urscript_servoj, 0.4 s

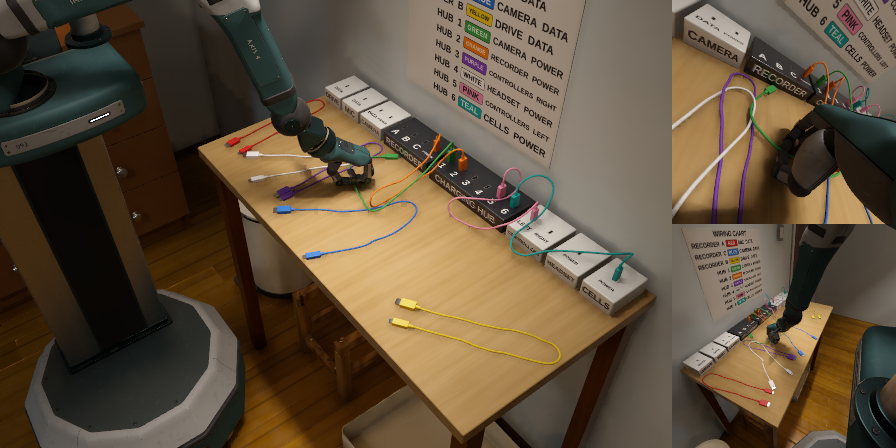R joints -64 65 97 -20 5, 294 531 -5, -4 3 -100, 49 87 0, 0, tips 18 39 106, 19 52 107, 7 44 71. Torso joints 698. Base. Camera 1191 -76 897, -62 39 -68, 57 82 -5
servoj([-1.1250, 1.1393, 1.7014, -0.3480, 0.0830])
rq_move(255)
set_thumb([0.018, 0.039, 0.106])
set_index([0.019, 0.052, 0.107])
set_middle([0.007, 0.044, 0.071])
set_torso([0.698])
set_base([0.000, 0.000, 0.0000])

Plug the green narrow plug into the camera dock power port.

servoj([-1.1258, 1.0837, 1.7367, -0.3262, 0.0831])
rq_move(254)
set_thumb([0.018, 0.043, 0.103])
set_index([0.020, 0.047, 0.104])
set_middle([0.007, 0.044, 0.066])
set_base([0.000, 0.000, -0.0001])
